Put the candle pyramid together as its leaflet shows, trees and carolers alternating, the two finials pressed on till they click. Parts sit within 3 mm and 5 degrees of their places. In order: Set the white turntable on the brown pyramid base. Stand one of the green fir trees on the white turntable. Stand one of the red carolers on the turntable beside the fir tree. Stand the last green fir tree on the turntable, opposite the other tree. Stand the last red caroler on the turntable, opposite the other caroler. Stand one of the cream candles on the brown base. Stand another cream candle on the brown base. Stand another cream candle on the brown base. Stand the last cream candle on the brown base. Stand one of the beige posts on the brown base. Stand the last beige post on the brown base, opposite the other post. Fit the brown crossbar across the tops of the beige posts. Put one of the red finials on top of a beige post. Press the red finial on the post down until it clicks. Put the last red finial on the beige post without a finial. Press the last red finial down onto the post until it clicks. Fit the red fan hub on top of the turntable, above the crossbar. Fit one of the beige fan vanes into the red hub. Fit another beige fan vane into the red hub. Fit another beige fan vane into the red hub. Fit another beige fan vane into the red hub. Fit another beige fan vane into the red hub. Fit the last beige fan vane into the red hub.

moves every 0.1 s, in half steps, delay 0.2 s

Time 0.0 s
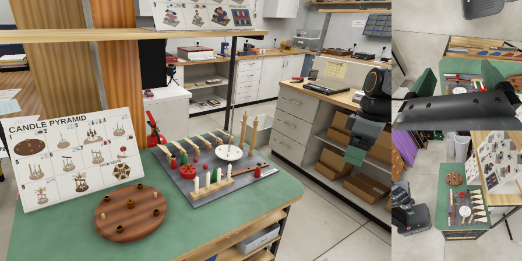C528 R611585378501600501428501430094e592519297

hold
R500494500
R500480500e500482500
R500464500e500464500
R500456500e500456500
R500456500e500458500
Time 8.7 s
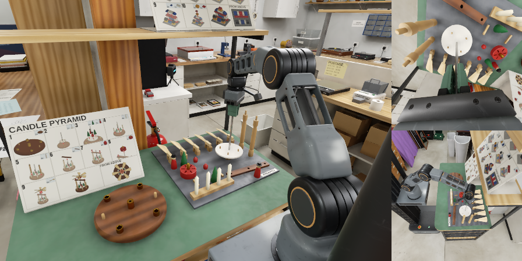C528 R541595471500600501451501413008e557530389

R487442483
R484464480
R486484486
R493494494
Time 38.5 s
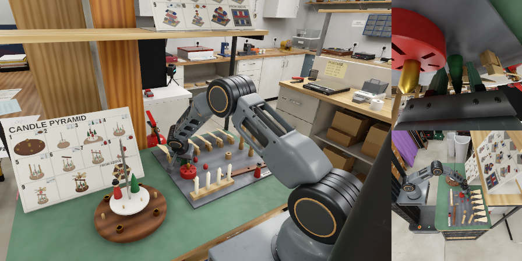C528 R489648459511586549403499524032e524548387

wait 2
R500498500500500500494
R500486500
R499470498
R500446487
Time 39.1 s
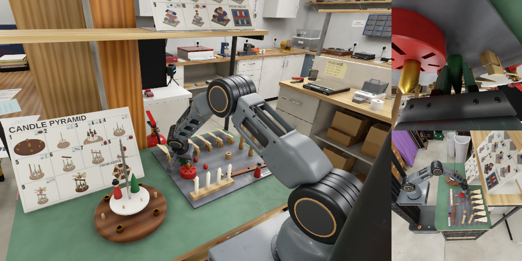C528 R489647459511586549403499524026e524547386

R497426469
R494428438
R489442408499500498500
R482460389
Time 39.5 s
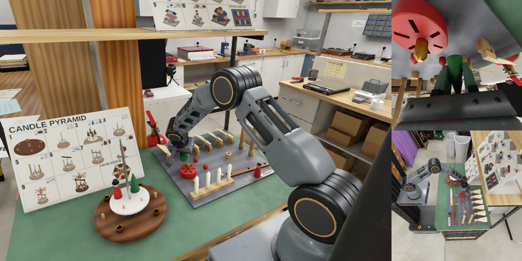C528 R489634454511586550403498524026e527535379

R478474378
R473484376500496500500
R466488376498490501500
R459488379498480501500
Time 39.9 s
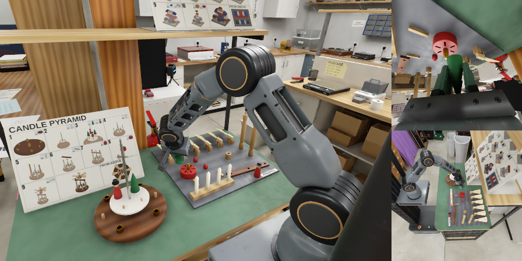C528 R485626429511586550403499524026e527524364

R452484379497470499500
R445482382497466499500
R436482387498468501500
R425488398498480501500
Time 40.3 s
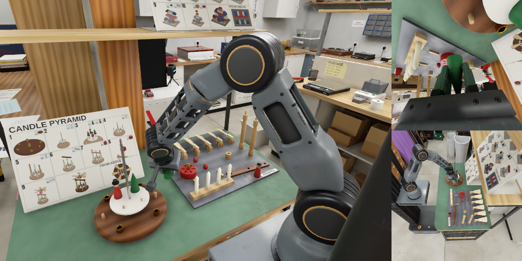C528 R475623403502586550400499506026e527519351

R418494411
R412506441
R412518471
R433526497
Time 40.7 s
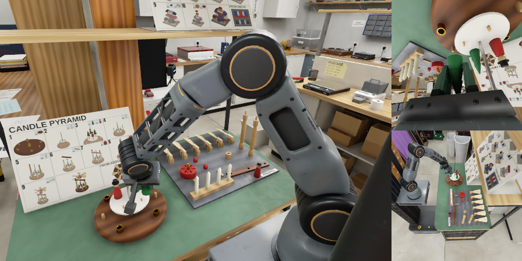C528 R459621382496587550400499495026e520522343

R454526509501498502500
R478526508
R493526505
R499516503
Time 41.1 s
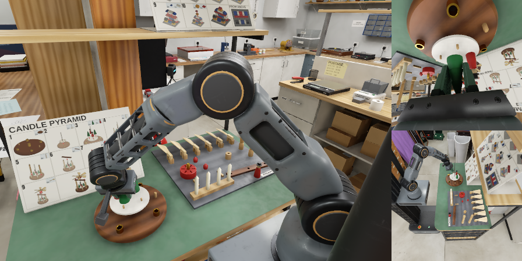C528 R445626381496587550400499494026e511530344

R500506500
hold
hold
hold
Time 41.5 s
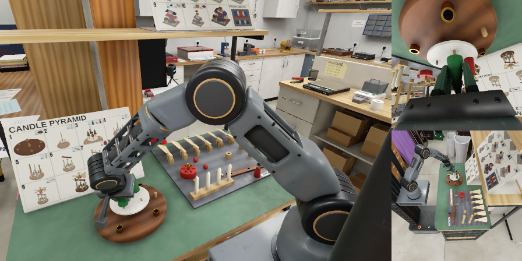C528 R445629382496587550400499494026e510531344

R500504500
R500508500497500499500
R500512500
R500512500
R500510500
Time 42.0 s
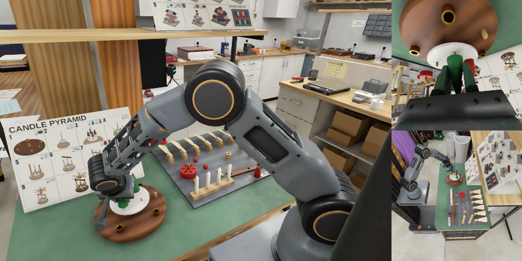C528 R445630381496587549400499494026e510532345

R500510500
R500512500
R500512500
hold
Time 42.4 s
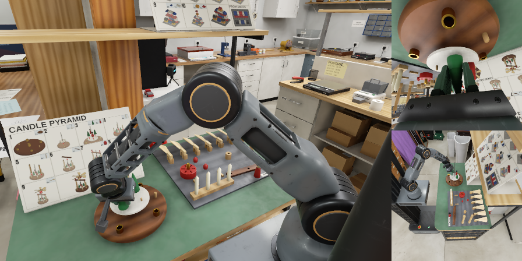C528 R445633381496587549400499494026e508533345

R500502500
hold
hold
R500500500500502500514
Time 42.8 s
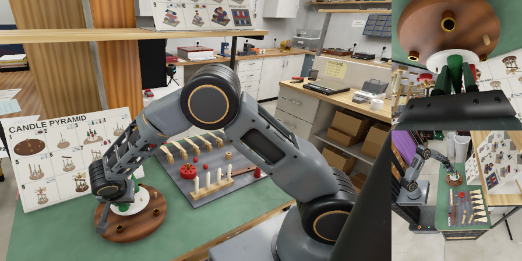C528 R445634381496587549400499494026e508533345

hold
R500502500500500500500
hold
hold
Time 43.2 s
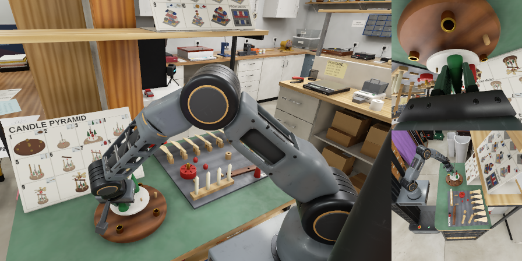C528 R445634381496587549400499494031e508534345

hold
R500492500
R500480500
R500460500
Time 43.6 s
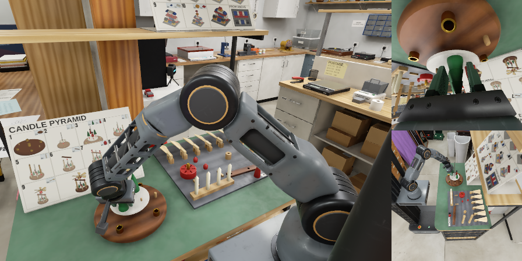C528 R445633381496587549400499494040e508533345

R501430502
R503404501
R508386499
R521390494
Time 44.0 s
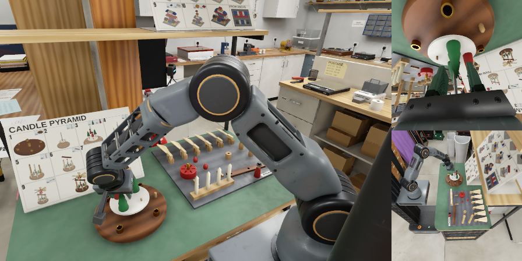C528 R445619381496587549400499494040e515526344

R540410492
R564442493
R592476500500502500500
R612504509502512499500
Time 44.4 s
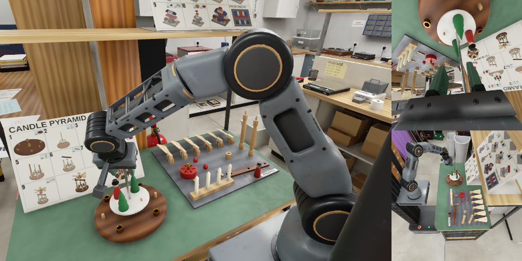C528 R456599380496587549400499494040e529516341

R624518524504528499500
R624526539506544498500
R622526552507556497500
R621522559507562497500
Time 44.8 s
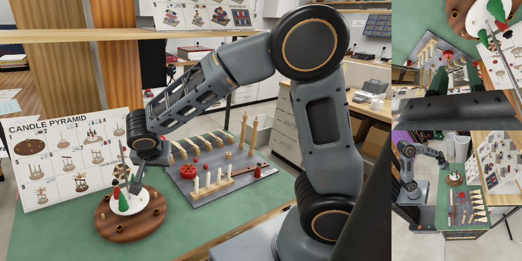C528 R480602385506586551401499513040e542510340

R617520567509564496500
R615520572509564495500
R610518572506564493500
R610518572506564493500
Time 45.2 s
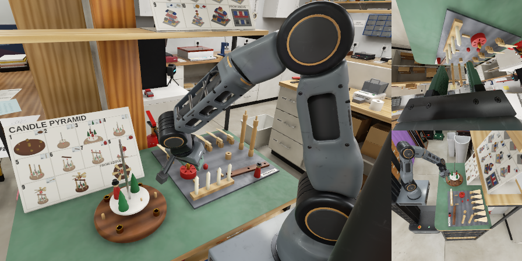C528 R506607399531583547418498557040e545509345

R611518574508564493500
R609520574507564491500
R609522574505564490500
R608526572503562490500
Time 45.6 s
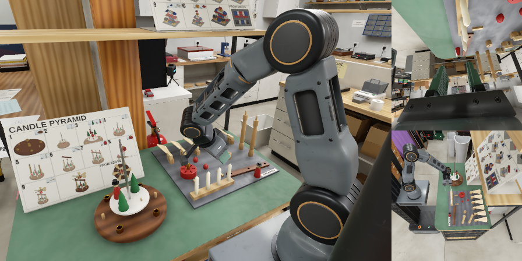C528 R530611414554579530453499588040e545512356

R607530569504558492500
R606536565504546492500
R605544563502526495500
R598548557501512497500
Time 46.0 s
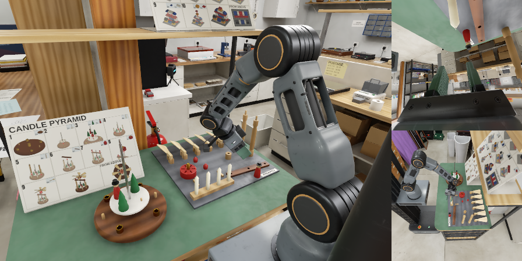C528 R553617429566575505493499600040e547520373

R578548543
R555546528
R527538515
R508528505
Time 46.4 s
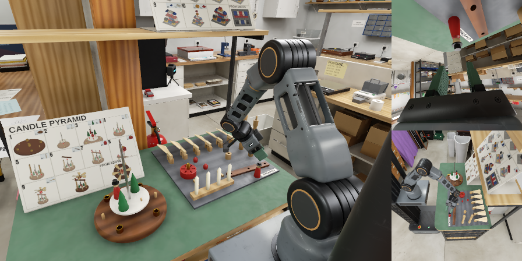C528 R570627439567574501499499600040e553527384

R501514502
hold
hold
R498512501
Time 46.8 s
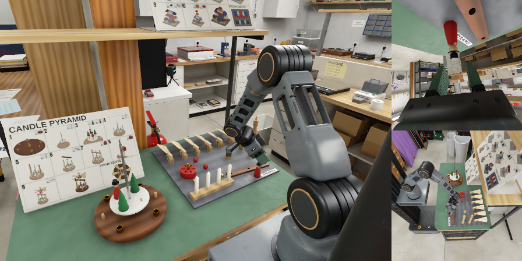C528 R572631439567574502499499600040e553529387

R498526501
R498544501500498500500
R500554500
R500546500
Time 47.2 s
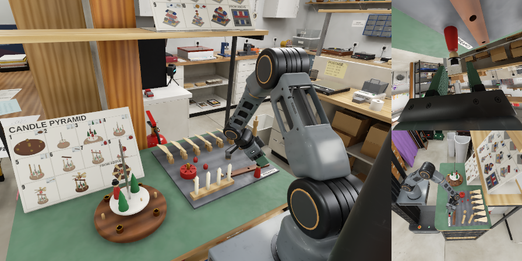C528 R571636439567574502498499600040e552532389

R500532500
R500516500
hold
hold
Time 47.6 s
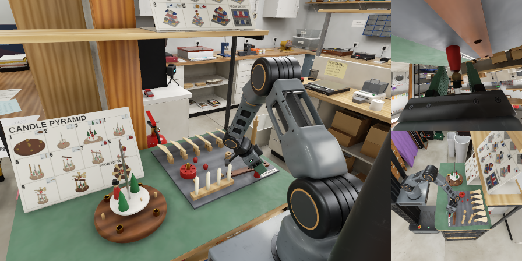C528 R571644440567574502498499600040e551537393

hold
hold
R500500500500500500477
hold
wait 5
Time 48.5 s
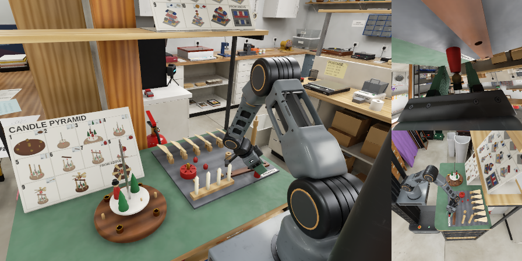C528 R571644440567574503498498600028e551537393

hold
R498490501
R498476501500500500494
R488456492
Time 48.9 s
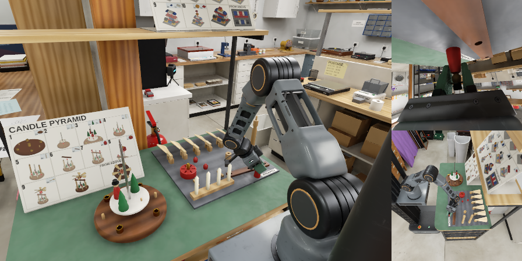C528 R571644440567574503498499600022e551536393

R472436476
R448428460500494500500
R421432444498480501500
R405442435497462499500
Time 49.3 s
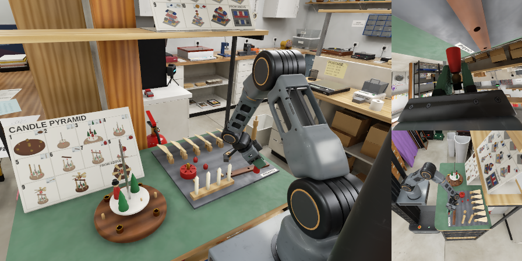C528 R567633436567575504497498600022e550527384

R399454435499442498500
R394466435500428500500
R390472435498424501500
R384476437498422501500
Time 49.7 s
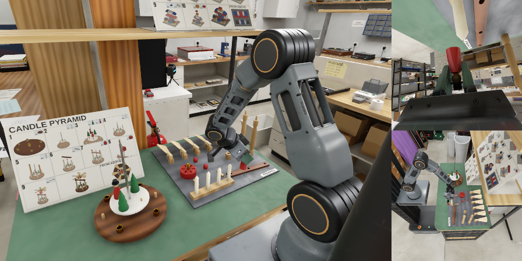C528 R543620421560574531456498590022e544516365

R383482439498422501500
R379488441498422501500
R374492443498420501500
R370498449498422501500
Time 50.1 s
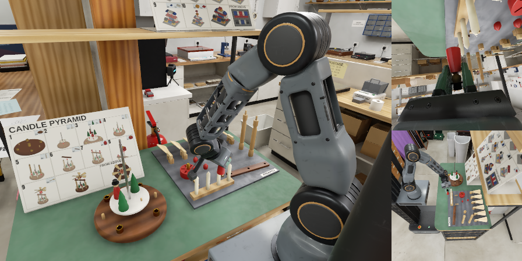C528 R520616409537574556417499556022e542511349

R368504456498422501500
R362510462500422500500
R360516469500424500500
R364518472498436501500
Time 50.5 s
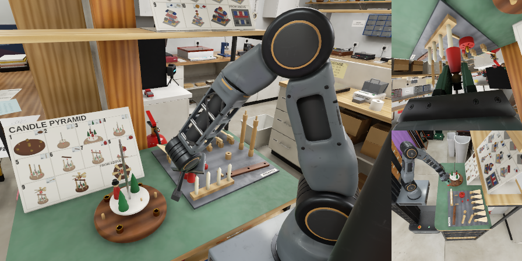C528 R491615398500574567400500501022e538512344

R375516474498458501500
R398516479499478503500
R432518483
R462522489
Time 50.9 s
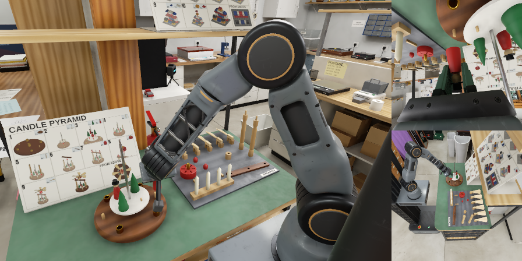C528 R463619392475575562407500462022e527518345

R484526497500498500500
R496522501
R500512500
hold
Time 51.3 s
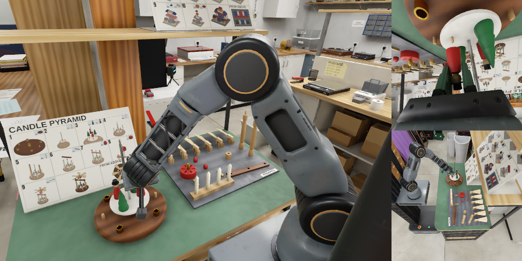C528 R456624390473575561408500460022e521521346

R500500500
hold
R500502500
R500506500502500499500
R498508501
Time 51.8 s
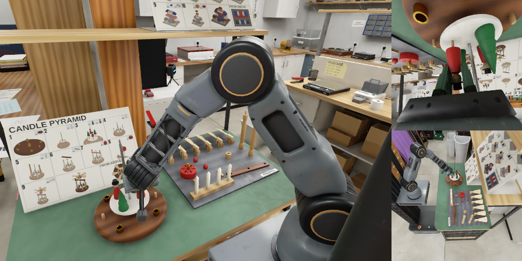C528 R456625390473575561408499460022e521522346

R498508501501500497500
R500508500
R502510499
R502510499
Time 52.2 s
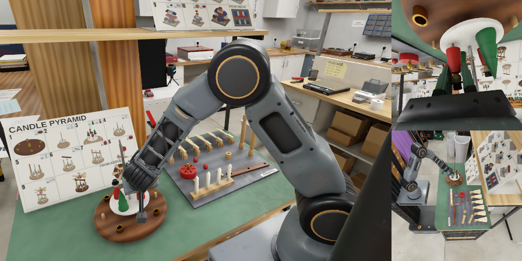C528 R456627390474574562408501460022e519523346

R500510500
R500510500
R500508500
R500506500
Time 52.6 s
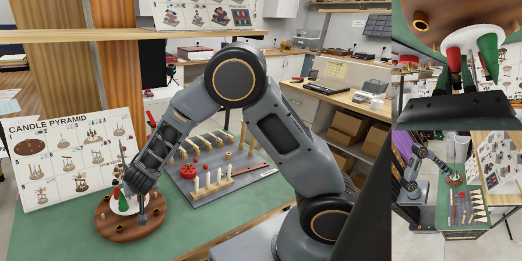C528 R456629390474574562408501460022e518524346

hold
hold
R501500502500500500510
R501500502500500500509
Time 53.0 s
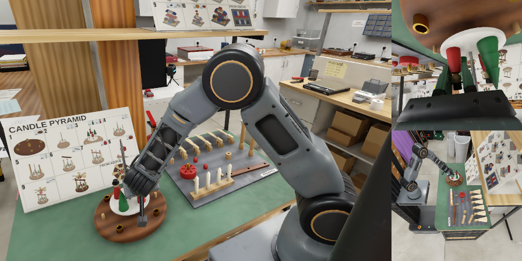C528 R456630390474574562408501460022e517525346

hold
hold
hold
hold
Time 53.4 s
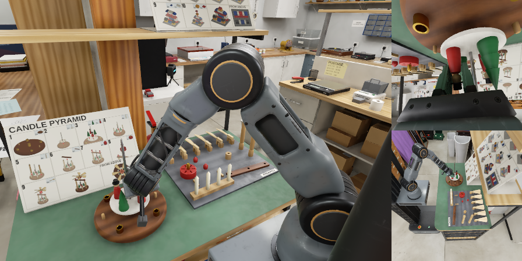C528 R456630390474574562408501460030e517525347

R500498500
R500486500
R500470500
R500444500
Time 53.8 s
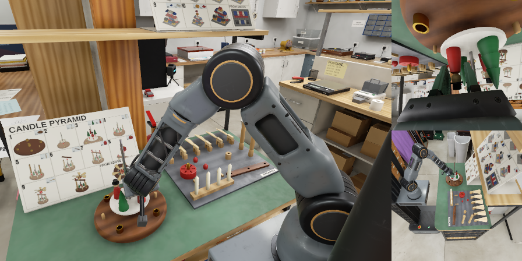C528 R456628390474574562408501460031e518524346

R502420499500502500500
R511412500500510500500
R524420502497518499500
R546446508493530498500
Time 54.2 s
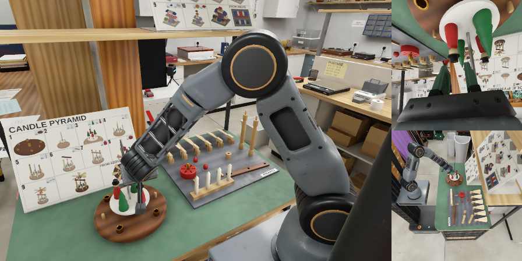C528 R457613390476574562407501463031e527517344

R568476515491544499500
R587502527491558499500
R602514539489570500500
R609520547488574502500
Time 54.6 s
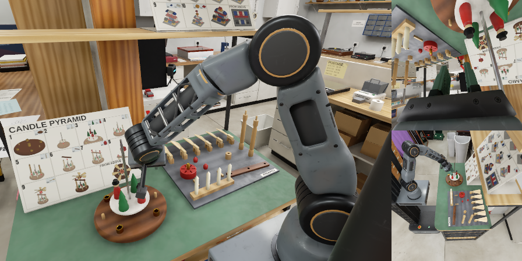C528 R471606393496578562400500493031e535513343

R606524550488574502500
R595532548489570504500
R587542544489568506500
R570550538493552505500
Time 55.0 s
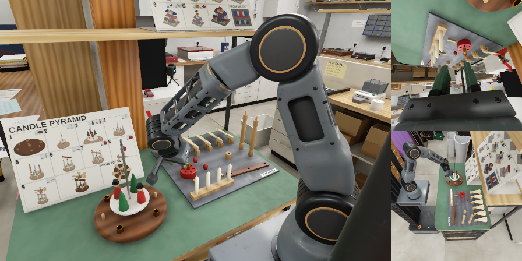C528 R496613405527585546415499552031e537513349

R549552529497534503500
R526546514498518501500
R510532505
R500516500
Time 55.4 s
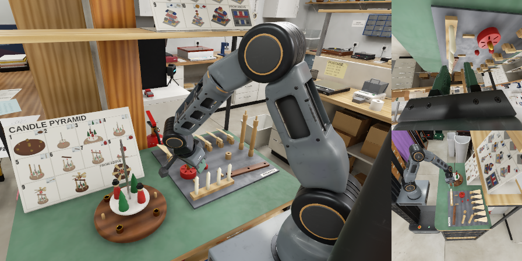C528 R505622410534587537428499570031e534517357

R500506500
R500500500
hold
R500500500501500502497
R500512500
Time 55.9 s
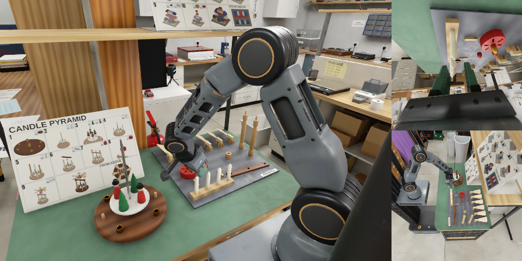C528 R505624410534586537428499570031e533518358

R500528500
R500550500
R500564500
R500554500
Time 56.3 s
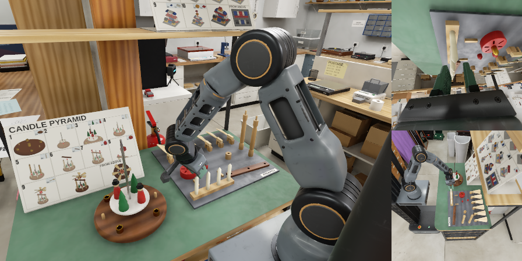C528 R505629410534587537428498570028e530521361

R500536500
R500516500
R500504500
hold
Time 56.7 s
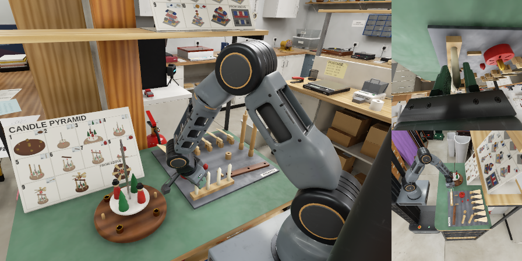C528 R505639410534587537428499570028e525525364

hold
R500500500500500500481
hold
hold
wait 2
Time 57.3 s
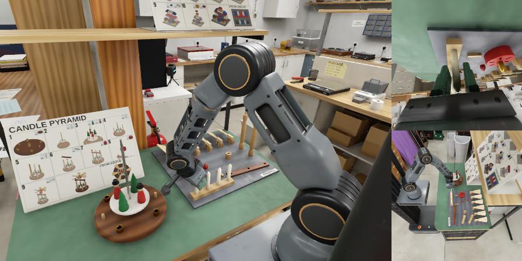C528 R505639410534587537428498570021e525525364

hold
R500498500
R500486500500500500495
R500470500500500500504
R497448497
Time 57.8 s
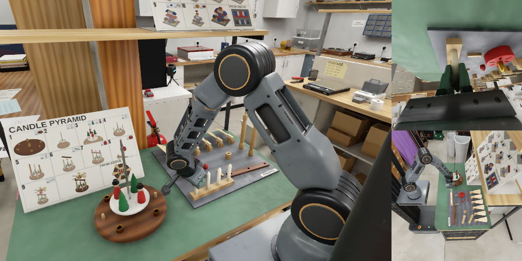C528 R505639410534587537428498570013e526525364

R487428494
R465412486
R439406480
R420408475499494498500
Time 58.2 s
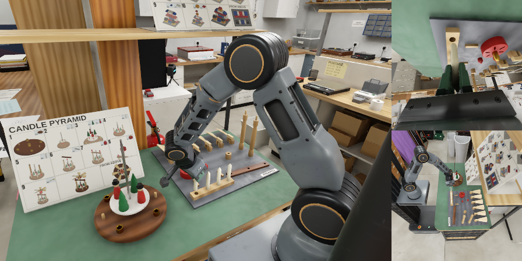C528 R503626409534587537428498570013e532518357

R410414476499488498500
R401418482500484500500
R394422486500482500500
R391428494500480500500
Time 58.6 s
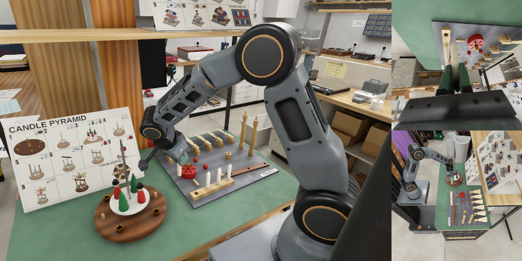C528 R485605403532586539424499565013e531517351

R388434504500478500500
R384446509500478500500
R383464512500480500500
R393496510500486500500
